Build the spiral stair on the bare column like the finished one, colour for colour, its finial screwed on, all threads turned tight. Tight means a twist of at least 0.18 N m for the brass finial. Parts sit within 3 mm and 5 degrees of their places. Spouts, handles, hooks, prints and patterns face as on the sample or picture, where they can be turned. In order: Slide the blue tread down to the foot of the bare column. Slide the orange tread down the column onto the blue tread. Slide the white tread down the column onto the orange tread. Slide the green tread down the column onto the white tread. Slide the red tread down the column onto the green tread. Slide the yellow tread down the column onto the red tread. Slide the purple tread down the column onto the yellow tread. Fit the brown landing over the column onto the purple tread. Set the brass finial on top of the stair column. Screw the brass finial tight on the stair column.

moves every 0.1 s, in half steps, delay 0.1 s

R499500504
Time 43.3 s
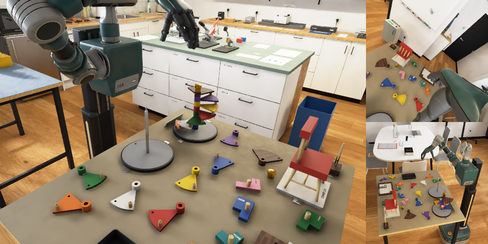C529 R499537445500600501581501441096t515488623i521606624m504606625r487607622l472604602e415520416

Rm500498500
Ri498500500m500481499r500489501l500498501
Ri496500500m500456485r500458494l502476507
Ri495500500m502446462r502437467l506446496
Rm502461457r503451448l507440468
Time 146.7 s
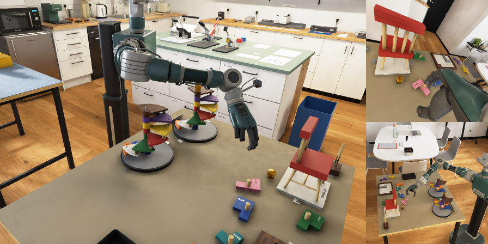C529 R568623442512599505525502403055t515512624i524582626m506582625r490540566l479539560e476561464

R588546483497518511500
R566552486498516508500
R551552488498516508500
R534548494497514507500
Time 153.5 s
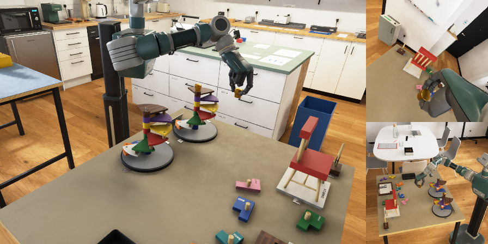C529 R553581465500600501575500433021t515527624i524563625m505563625r490543556l478542551e455551458

R490496499500500500500 B470474500
B461466500
R494496501 B455460500
R500498504 B452457500
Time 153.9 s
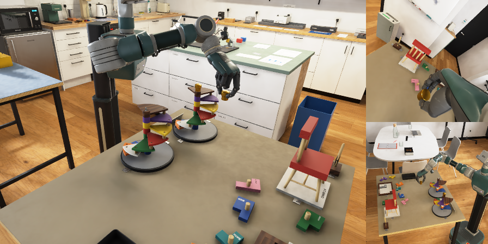C529 R535581455500600501575500433021t515527624i524563625m505563625r490543556l478542551e437551449

B452457500
B454460500
B459464500
Rt502526491i497484494 B466470500
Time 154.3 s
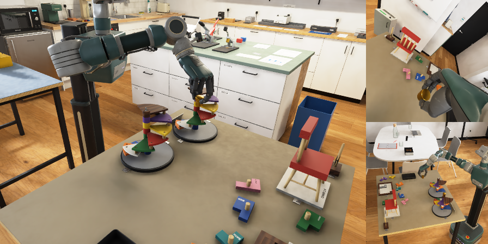C529 R513581442500600501575500433021t515527624i524563625m505563625r490543556l478542551e416551437

B475477500
B485487500
hold
hold
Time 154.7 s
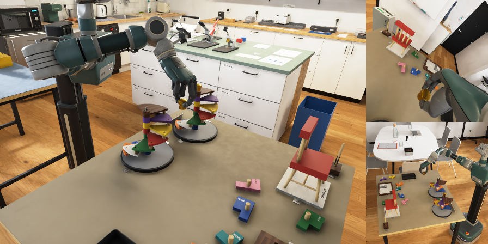C529 R504581437500600501574500433021t515527624i523563625m505563625r490543556l478542551e407550432

hold
hold
hold
hold
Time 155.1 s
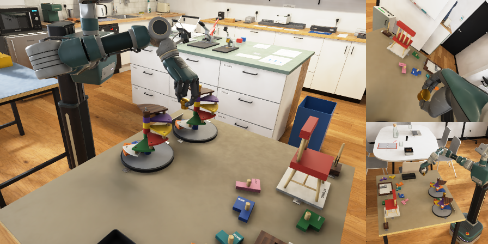C529 R505581438500600501575501433021t515527624i523563625m505563625r490543556l478542551e407551432

hold
hold
hold
hold
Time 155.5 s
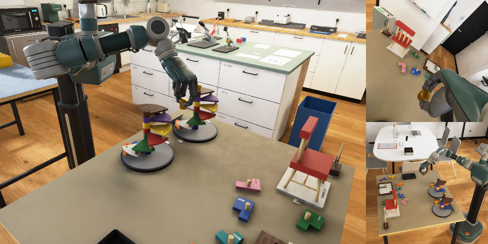C529 R505581438500600501575500433021t515527624i523563625m505563625r490543556l478542551e407551432

R487500513500492500500
R470504525500482500500
R445512544500466500500
R424518564500452500500
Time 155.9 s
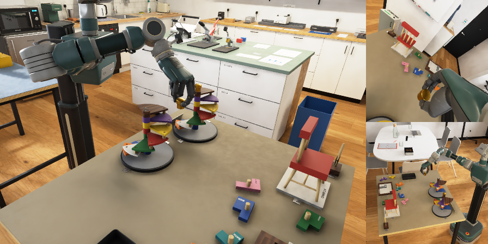C529 R499583442500600501582500443021t515527624i523563625m505563625r490543556l478542551e401554430

R407526578500442500500
R401530584500438500500
R404532581500438500500
R414530574500442500500
